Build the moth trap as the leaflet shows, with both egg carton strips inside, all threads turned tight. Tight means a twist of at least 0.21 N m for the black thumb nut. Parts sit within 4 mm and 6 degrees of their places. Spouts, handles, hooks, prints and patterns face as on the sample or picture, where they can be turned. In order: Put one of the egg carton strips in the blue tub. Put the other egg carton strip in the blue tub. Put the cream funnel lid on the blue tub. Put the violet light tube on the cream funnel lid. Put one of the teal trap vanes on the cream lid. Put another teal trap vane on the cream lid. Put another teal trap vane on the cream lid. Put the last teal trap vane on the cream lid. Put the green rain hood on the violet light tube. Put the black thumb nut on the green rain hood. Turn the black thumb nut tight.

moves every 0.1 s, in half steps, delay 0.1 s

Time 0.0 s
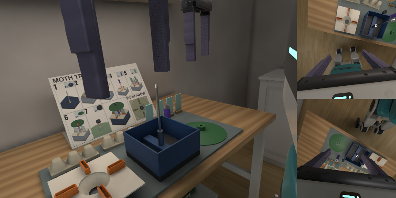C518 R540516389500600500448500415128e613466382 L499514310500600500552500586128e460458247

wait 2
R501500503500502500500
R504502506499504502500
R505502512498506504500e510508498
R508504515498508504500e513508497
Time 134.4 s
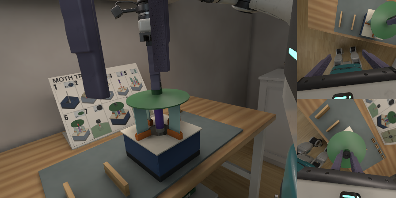C518 R506533377500600501520499598029e578477395 L499514310500600500552500586128e460458247

R500500500500602500500
R500500500500602500500
R500500500500598500500
R500500500500586500500e503488495
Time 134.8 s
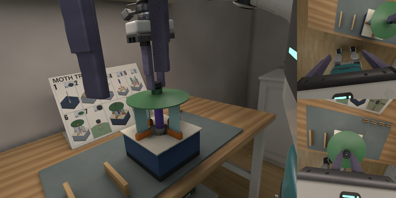C518 R506533377500600500576499565029e579474394 L499514310500600500552500586128e460458247

R500500500500572500500
R500500500500564500500
R500500500500564500500
R500500500502564501500
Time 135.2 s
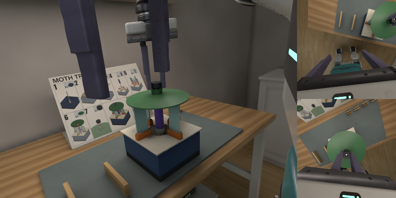C518 R506533377501600500600499503029e579472393 L499513310500600500552500586128e460459247

R500500500502564501500
R500500500500564500500e503486495
R500500500500560500500
R500500500500538500500
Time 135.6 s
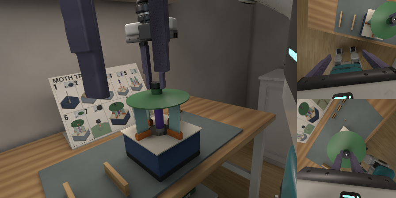C518 R506533377501600500590500457029e579471392 L499513310500600500552500586128e460458247

R500500500500516500500
hold
hold
R500500500500504500510
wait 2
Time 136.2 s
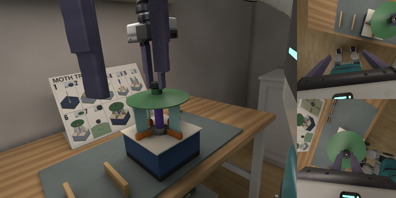C518 R506533377500600500583500444029e579470392 L499514310500600500552500586128e460458247

hold
hold
hold
hold
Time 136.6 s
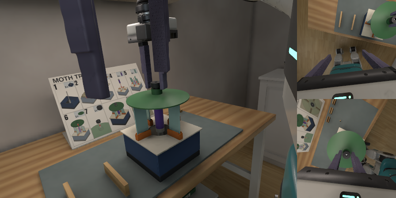C518 R506534377500600500582500443039e580470392 L499513310500600500552500586128e460458247

hold
R500488500
R502472501
R506450505
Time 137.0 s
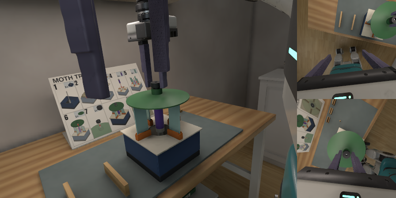C518 R506532377500600500582500442039e579470392 L499514310500600500552500586128e460458247

R517434515500500500521
R542444532
R561464548
R562484549
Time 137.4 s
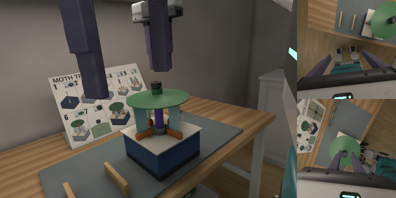C518 R513520382500600500582500442039e584468391 L499513310500600500552500586128e460458247

R550494539
R529498523
R512500511
hold
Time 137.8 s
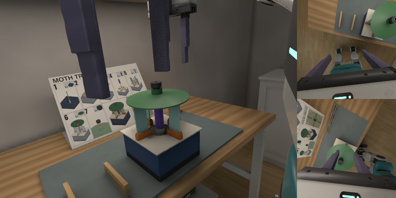C518 R521518389500600499582500442060e593473392 L499513310500600500552500586128e460458247

R502500501
hold
hold
hold
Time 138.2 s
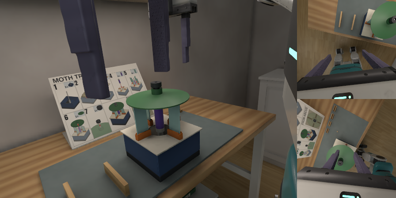C518 R522518389500600500582500442060e593474392 L499513310500600500552500586128e460458247

hold
hold
hold
hold
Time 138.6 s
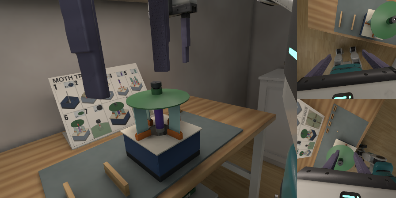C518 R522518389500600500582500442060e593474392 L499513310500600500552500586128e460458247

done
